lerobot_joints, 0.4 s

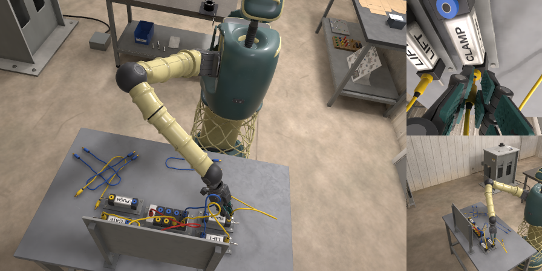R joints 120 32 47 108 -75 -30 8, 777 -37 99, 28 42 -87, -82 57 1, 13. Torso joints 640. Base. Camera 1301 -244 1299, -61 5 -79, -6 99 11
{"j1.pos": 120.2, "j2.pos": 32.5, "j3.pos": 46.6, "j4.pos": 107.8, "j5.pos": -74.8, "j6.pos": -29.6, "j7.pos": 7.7, "grip.pos": 12, "t1.pos": 639.9, "forward.pos": 0.0, "left.pos": 0.0, "turn_left.pos": 0.0}

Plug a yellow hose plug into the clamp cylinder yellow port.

{"j1.pos": 119.7, "j2.pos": 32.1, "j3.pos": 45.9, "j4.pos": 107.6, "j5.pos": -75.3, "j6.pos": -28.7, "j7.pos": 8.0, "grip.pos": 6, "t1.pos": 640.0, "forward.pos": 0.0, "left.pos": 0.0, "turn_left.pos": 0.0}
